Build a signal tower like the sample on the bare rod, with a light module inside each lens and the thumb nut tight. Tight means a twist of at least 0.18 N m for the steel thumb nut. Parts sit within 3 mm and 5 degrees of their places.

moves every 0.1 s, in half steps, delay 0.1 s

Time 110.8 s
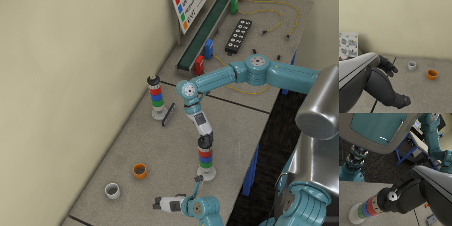C552 R501819462500600499540499408023t515526625i521564626m504563626e554775506 L467823404491582557599500515065t515493624i521413625m504413625e520801313

Rm500494499
Rt500502500i500496499m500499499
Rt501511498i500490497m501497498
Rt501518496i499486496m501495497
R499502501500518500500t501519495i499486495m501493497
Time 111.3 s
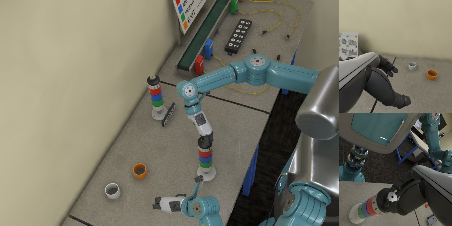C552 R502819462500600500540500409020t515525624i521561626m504559625e554775506 L467823404491582557599500515065t515493624i521413625m504413625e520801313

R497502503501560501500t501519495
R497500503501598501500t502520494i499486495m500493497e555498588
R497500503500614500500t502522493i499484494m500492497
R497500503499610501500e557468570
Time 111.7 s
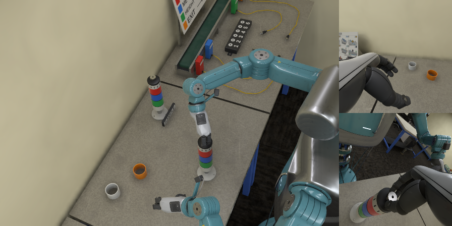C552 R501819462500600501503501400018t515526624i522560626m504559625e560775517 L467823404491582557599500515065t515493624i521413625m504413625e520801313

R497500503497600503500e544448547
R497500503499590501500m501492496
R500500503499584501500
R500500503499582501500e509434495
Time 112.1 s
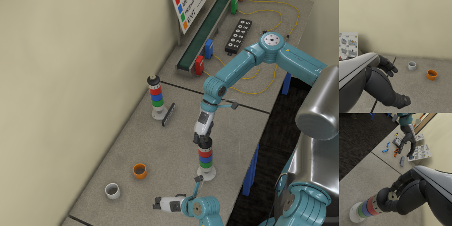C552 R501819462500600501435501424018t515527624i523560626m504559625e569766527 L467823404491582557599500515065t515493624i521413625m504413625e520802313

R500500503499580501500
R500500503500580500500
R500500503500580500500
R500500503500580500500t504522493m500491496e472480461
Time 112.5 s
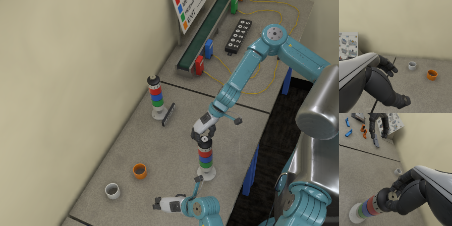C552 R501820462500600500404500473018t514527624i523560626m504559625e569756525 L467823404491582557599500516065t515493624i521413625m504413625e520801313

R500500503500580500500
R501500501501580501500
R501500501501580501500
R501500501500580500500e461498438
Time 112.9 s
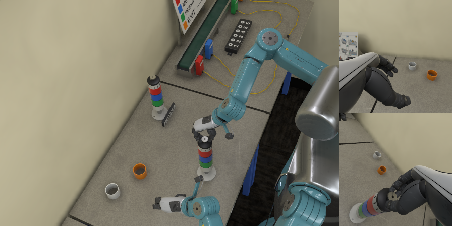C552 R501820462500600500405500531018t514527624i523560626m504559625e562753516 L467823404491582557599500515065t515493624i521413625m504413625e520802313

R501500501500580500500t505522493
R501500501500580500500
R501500501500580500500e471508440
R503500500500556500500
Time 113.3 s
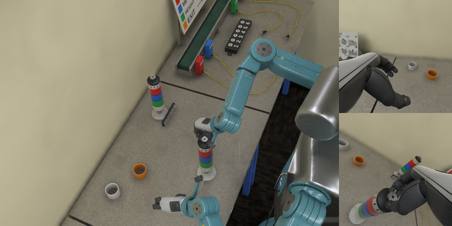C552 R501820463500600500438500578018t514527624i523560626m504559625e555754503 L467823404491582557599500516065t515493624i521413625m504413625e520802313

R503498500501524499500t507522493i497484494
hold
hold
R503500500500500500500t507520494i499485494m501492497
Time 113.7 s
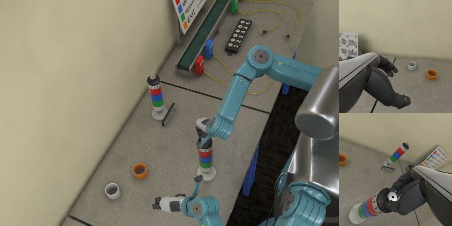C552 R501820463500600500460500591018t514527624i521560626m504560625e552754497 L467823404491582557599500515065t515493624i521413625m504413625e520802313

Rt503509498i500493498m500496499
Rt499500500i501500500m500501500
Rt500499500i499501500
R501500499t500499500i499502500m500502500
Rt500498500i499502500m500502500
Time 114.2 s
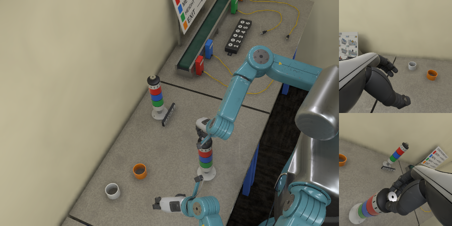C552 R501820463500600500460500592021t513525624i522562626m504561626e552754497 L467823404491582557599500515065t515493624i521413625m504413625e520802313

Rt500496500i500503500m500504500
Rt501495500i500508499m500508500
Rt502498500i500508499
Rt502502500i499504499
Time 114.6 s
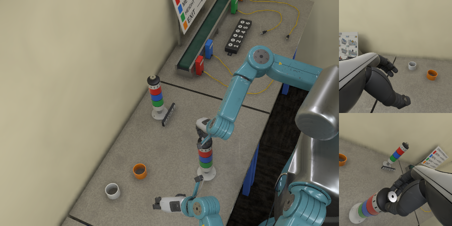C552 R501820463500600500460500592029t513522624i522566626m504565626e552754497 L467823404491582557599500515065t515493624i521413625m504413625e520802313

hold
R499500501500470500500
R497500500500428500500
R499498501500402500500e539486573
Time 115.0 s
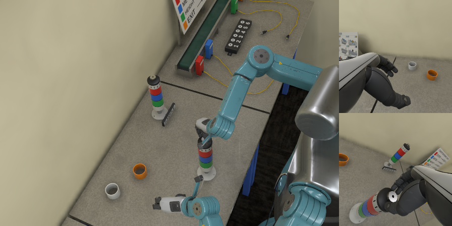C552 R501820463500600500452500588032t515523624i521570625m504570626e553754499 L467823404491582557599500515065t515493624i521413625m504413625e520802313

R500500500500396500500
R501500499500396500500e550500579
R500500497499396499500
R499500499497396500500
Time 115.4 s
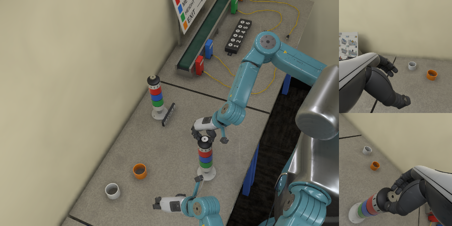C552 R501820463500600501406500534031t515524624i521570625m504570626e562753515 L467823404491582557599500515065t515493624i521413625m504413625e520801313

R500502500497398500500e540512548
R500500500499406501500
R499498499499414501500m500500499
R499498499497424500500t500502500i500499500m500497499
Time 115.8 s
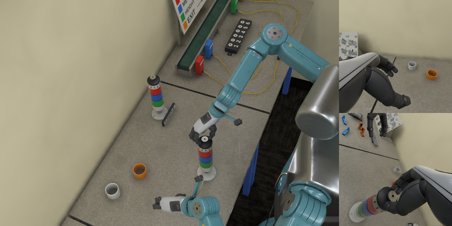C552 R501820462500600501408501462032t515524624i521570625m504570626e570755525 L467823404491582557599500515065t515493624i521413625m504413625e520802313

R499500499499452501500t500505500i500496500m500494499e498524504
R500500500500480500500m500495500
Rt500499500i500496500m500496500
Ri500496500m500496500
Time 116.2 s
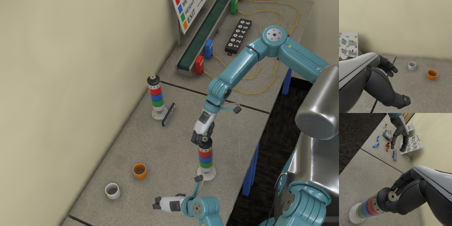C552 R501819462500600500428500431026t515526624i521567625m504565625e570760527 L467823404491582557599500515065t515493624i521413625m504413625e520801313

Ri500496500m500496500
Ri500496500m500496500
Ri500496500m500496500
Ri500501500m500498500
